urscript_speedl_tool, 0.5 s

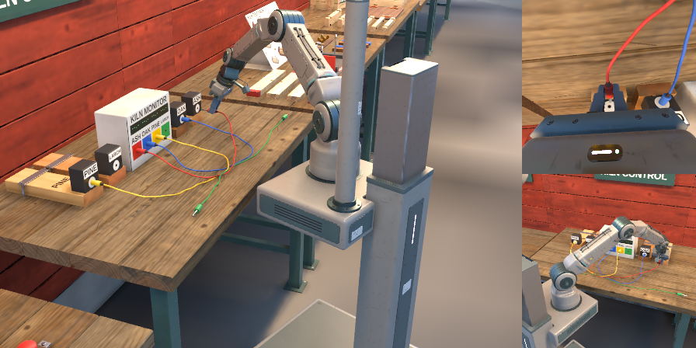R -180 790 2204, -39 91 15, -36 0 -93, 14. Base. Camera 856, 0 43 90, 100 0 0

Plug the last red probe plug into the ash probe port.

speedl(in_tool([-0.017, -0.008, 0.003, 0.00, 0.00, 0.00]), a=5)
rq_move(255)
set_base([0.000, 0.000, 0.000])
